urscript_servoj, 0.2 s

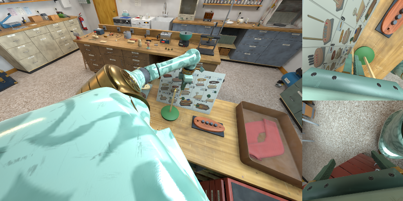R joints -39 0 8 104 19 -101 36, 16 -340 734, -37 -26 -89, 9 94 -31, 110. L joints 35 54 -19 85 105 -132 29, 446 483 1029, -1 1 -100, -43 -90 0, 7. Torso joints 449. Base. Head 69 48. Camera 62 73 1484, 24 62 -75, 93 -36 0
servoj([-0.6738, -0.0017, 0.1430, 1.8166, 0.3236, -1.7543, 0.6353]) # right
rq_move(0) # right
servoj([0.6143, 0.9442, -0.3252, 1.4753, 1.8384, -2.2990, 0.5099]) # left
rq_move(240) # left
set_torso([0.449])
set_base([0.000, 0.000, 0.0000])
set_head([1.2070, 0.8454])

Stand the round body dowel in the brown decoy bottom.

servoj([-0.6724, -0.0005, 0.1426, 1.8118, 0.3234, -1.7510, 0.6350]) # right
servoj([0.7276, 0.7937, -0.3947, 1.4353, 1.7915, -2.3732, 0.3482]) # left
rq_move(255) # left
set_torso([0.450])
set_base([0.000, 0.000, -0.0004])
